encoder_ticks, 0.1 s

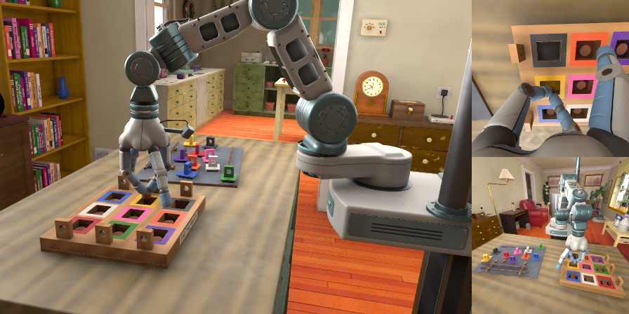R joints -27 8 25 100 0 55 -26, 584 207 67, 0 0 -100, 70 71 0, 0, tips 0 -9 157, 109 0 149, 0 9 157, -109 0 149. Torso joints 585. Base. Camera 230 978 396, 19 -94 -29, -98 -21 4
1740,2138,2327,3184,2047,2679,1750,0,0,-9,157,109,0,149,0,9,157,-109,0,149,585,0,0,2048

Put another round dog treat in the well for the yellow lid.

1740,2137,2347,3193,2047,2652,1751,0,0,-7,156,109,0,149,0,5,155,-109,0,149,585,0,0,2048
